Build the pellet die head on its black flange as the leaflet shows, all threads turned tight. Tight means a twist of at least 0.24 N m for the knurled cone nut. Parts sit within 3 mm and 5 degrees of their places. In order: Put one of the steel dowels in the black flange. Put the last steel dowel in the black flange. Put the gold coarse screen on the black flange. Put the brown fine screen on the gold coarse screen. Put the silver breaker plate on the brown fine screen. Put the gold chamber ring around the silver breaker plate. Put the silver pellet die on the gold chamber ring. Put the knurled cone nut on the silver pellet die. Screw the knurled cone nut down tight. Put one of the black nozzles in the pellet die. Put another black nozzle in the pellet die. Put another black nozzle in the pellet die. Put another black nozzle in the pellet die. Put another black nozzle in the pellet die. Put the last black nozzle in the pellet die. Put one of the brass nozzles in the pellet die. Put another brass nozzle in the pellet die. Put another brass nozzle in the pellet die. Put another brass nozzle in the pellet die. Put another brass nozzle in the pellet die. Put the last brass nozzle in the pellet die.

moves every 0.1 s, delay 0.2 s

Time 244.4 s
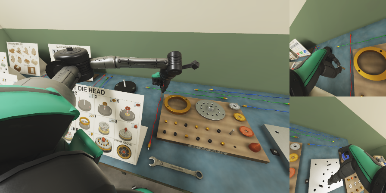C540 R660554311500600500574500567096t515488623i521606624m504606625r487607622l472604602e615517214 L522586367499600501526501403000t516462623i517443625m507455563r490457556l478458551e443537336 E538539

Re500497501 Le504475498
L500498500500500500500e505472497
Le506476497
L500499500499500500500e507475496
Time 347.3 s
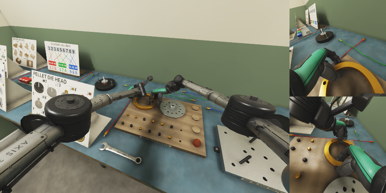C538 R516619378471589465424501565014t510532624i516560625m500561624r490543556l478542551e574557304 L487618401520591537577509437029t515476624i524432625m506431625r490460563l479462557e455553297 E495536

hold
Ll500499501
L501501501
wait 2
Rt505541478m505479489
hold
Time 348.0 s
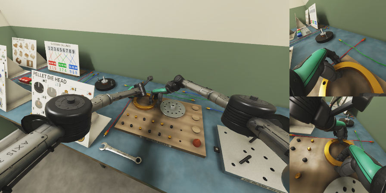C538 R516619378471589465424501565014t510532624i516560625m500561624r490543556l478542551e574557304 L487618401520591537577509437029t515475624i523431625m506431625r490460566l478461559e455553297 E495536

Rm503480490 Lt500499500i500501500m500502500
Rm499484492 L500501500t500496500i500504500m500505500
hold
L500501500i500504500m500505500
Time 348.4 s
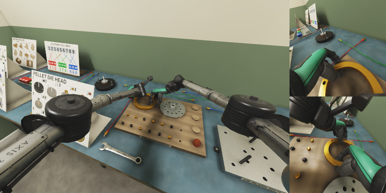C538 R516619378471589465424501565013t510532623i517560625m507560624r490543556l478542551e574557304 L487618401520591537577509437028t515475624i523431625m506432625r490460566l479461559e455553297 E495536

Lt500497500i500504500m500505500
Lt500497500i500504500m500505500
Rt507541478i503476489m500483491 Lt500497500i500505500m500505500
Lt500497501i501500500m500501500
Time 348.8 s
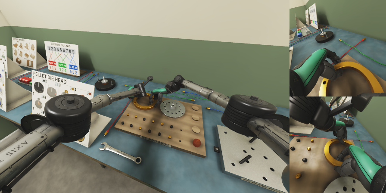C538 R516619378471589465424501565013t509532623i516560625m505560624r490543556l478542551e574557304 L487618401520591537577509437019t515471624i523436625m506437625r490460566l479461559e455553297 E495536

Lt501494499i500503499m500504499
Ri497478490 Lt502477492i498511496m499511495r500500498l500500498
Lt505463481i497519492m499519490r500500497l501500497
R500503500 Lt506460477i496522490m498521488
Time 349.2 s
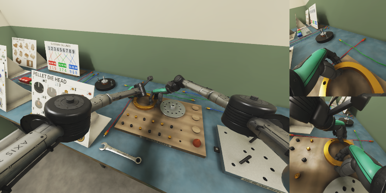C538 R516619378471589465424501566013t511532624i524560625m505560624r490543556l478542551e574557304 L487618401520591537577509437015t515469625i524438625m507439626r490460566l479461559e455553297 E495536

Rt507541478i502476489m500483492 L501501501t504467483i497519492m497518490r500500497l501499497
Lt503469485i497517493m495517491r500500497
Lt503471487i498516494m497516492l500500498
Lt505467484i497518493m497518491r500500497l500500498
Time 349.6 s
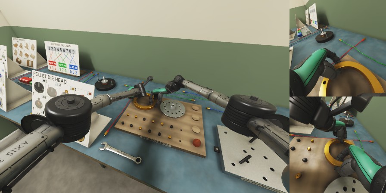C538 R516619378471589465424501565013t509532623i517561625m505560624r490543556l478542551e574557304 L487618401520591537577509437012t515466623i523439625m509440625r490460563l479461556e455553297 E495536

Lt505463480i497520491m497520489l500500498
Lt506461479i496521491r500499497l500499498
Rt508541478 Ll500499498
Lm504518491
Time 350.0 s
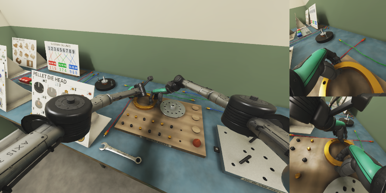C538 R516619378471589465424501565013t510532623i519561625m505560624r490543556l478542551e574557304 L487618401520591537577509437011t515467623i525439625m502441624r490460559l479460553e455553297 E495536

Lr499499499l500499499
hold
R500501499 L500501499e499504500
R499498499 L500498499i500522491r500499499e498504500
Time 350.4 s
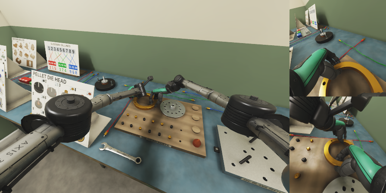C538 R516619378471589466424501565013t510532623i519561625m505560625r490543556l478542551e574557304 L488618401520591537576510436011t513467623i520439625m500442623r490459557l478459551e455553297 E495536

R499495499 L500494499e496501501
R499490499t509541478m501482491 L500490499e495498502
R499485499 L500485499e494497503
R499481499 L500481499t506460478m505518490r500499500e494496502
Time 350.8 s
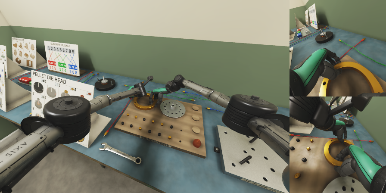C539 R516619378472589465424501565013t509532623i519561625m504560625r490543556l478542551e574557303 L487618400520591537577509436011t514467624i524440625m500442624r490458556l478458551e454554296 E495536

R499485498 L500485498e496497502
R500489498t509542477i499477490 L500490498
R500494499
Ri497478490m495482491
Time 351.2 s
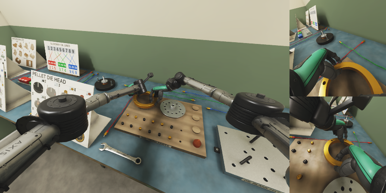C539 R516614378472589465424501565013t511532624i520560625m509560624r490543556l478542551e577555303 L487613400520591537577509437011t514467624i525440625m502442624r490457556l478458551e452553297 E495536

Ri491481492
R499495498 L500495499
R500492498t508544476m500484491 L499493498i495521490
R500488498i495478490 L500489498
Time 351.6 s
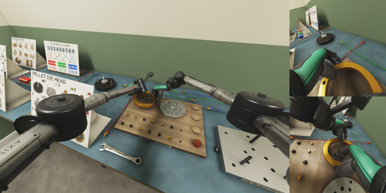C539 R516614378471589465425502566014t513530624i529559625m505559625r490543556l478542551e577554303 L488613400520591536577509437011t514467624i525440625m502442624r490457556l478458551e451552296 E495536

R500484498 L499484498e494500501
R498480498500500500500 L498478499e492497502
R497475497 L496475498e490494503
R494470496500500500500 L494470498e486488503
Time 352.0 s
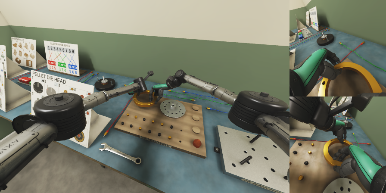C539 R516611378471589465424501566014t514530624i531559625m504559625r490543556l478542551e578553303 L488610400520591537577509436011t513467623i521440625m502441624r490457556l478458551e450552297 E495536

R491465496501501501500 L492465499500501500500e484485503
R487460495501501501500 L488461499500502500500e480483502
R485457494500502500500t509544476i489478490 L486458498500503500500e477482501
R481454493500502500500i489477489e503477502 L483454498501503500500e475480499
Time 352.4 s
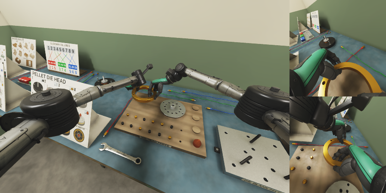C539 R514601377471589466426501567014t514530624i531559625m505559625r490543556l478542551e581549303 L486600400520591536576509436011t512467623i521440625m502441624r490457556l478458551e444548297 E495536

R479454492500503500500e501477502 L481454498500504500500e475480498
R478453493500503501500e499478502 L480453498500504500500t506461478m503520490e476480496
R477454493500504501500e496479502 L479453497500504500500e477481496
R476455492500504500500e494478502 L478454497501504500500e478482495
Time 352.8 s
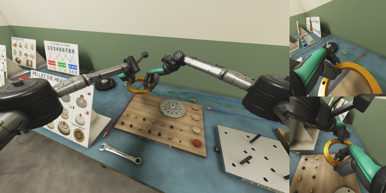C539 R506584376469589467428501570014t513531624i524561626m504560625r490543556l478542551e583540304 L480584400522591535573509432011t513467623i521440625m502441624r490457556l478458551e435541297 E495536

R475455492500505500500e492477502 L477454497500505500500m500518490e479482494
R475456492500505500500e490477502 L477455497500505500500e482483494
R475457493500505500500e488478502 L477456497500505500500m499517491e484484494
R476459493500504500500t511543476e486479501 L478459498501504500500e485485493
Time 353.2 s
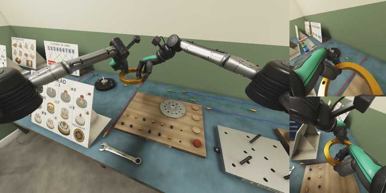C539 R496567374467589469433501574014t513531624i523561626m504560625r490543556l478542551e580532304 L472567400524591534569508428012t513467623i521440625m507441625r490457556l478458551e426534296 E495536

R478464493500504500500e486481501 L480463498501504501500t506460478m496516492e489487495
R481468493500504500500 L483467497500504501500m495515493e492488496
R484472494500503500500 L485472497500504500500e492491495
R488477495500503500500 L487476498t508460478m500518490e494492496
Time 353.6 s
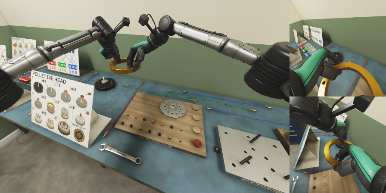C539 R487554372465589471437501578014t513531624i523561626m504560625r490543556l478542551e575523305 L464553399526591532565508424012t513468623i521441625m510441625r490457556l478458551e421528293 E495536

R490480496 L489480498501502500500e496492498
R493488496500502499500 L492487498e498496499
R495489497 L495488499t507459478i499520491m496516493e499496499
R499493498 L497492499
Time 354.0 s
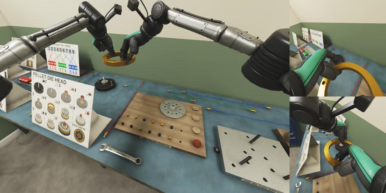C539 R480544371464589473441500581014t513532624i523561626m504560625r490543556l478542551e571519305 L459543399528591531561508421012t512468623i521441625m509441625r490457556l478458551e418525292 E495536

Ri496474488
Lt507459477i495520490m496517491
hold
R502497497
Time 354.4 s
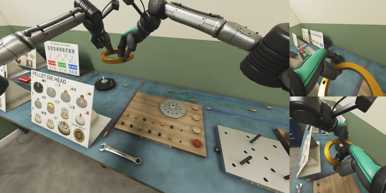C539 R478541370464589473442501581014t514532624i524561626m504560625r490543556l478542551e569517305 L457540399528591531560508421011t514468624i526442625m509441625r490457556l478458551e418524291 E495536

hold
hold
Ri494473487 L500497498501501500500t508458477i491520490
hold
